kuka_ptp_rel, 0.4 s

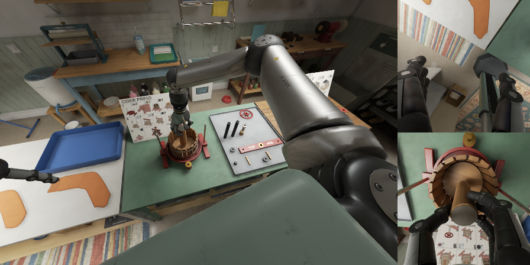R joints 101 23 -117 87 -65 10 61, 590 -124 1022, 1 2 -100, -5 100 2, 37, tips 0 -28 144, 23 15 146, 0 28 147, -23 15 146. L joints -19 135 25 128 -74 28 -108, 405 386 1218, -6 20 -98, 24 -95 -21, 126, tips 0 76 145, 23 -74 147, 0 -74 147, -23 -74 147. Torso joints 874. Base. Head -24 52. Camera 138 -15 1594, 55 -26 -79, -41 -91 1

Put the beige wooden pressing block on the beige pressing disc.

R: PTP_REL {A1 -2.58, A2 -0.42, A3 -0.67, A4 -1.34, A5 1.72, A6 -1.69, A7 -0.65}
R: GRIP(23.0)
R: SET_middle({middle_x 0.0, middle_y -1.0, middle_z -0.9})
L: PTP_REL {A1 0.11, A2 -0.01, A3 0.06, A4 0.18, A5 -0.03, A6 0.03, A7 0.15}
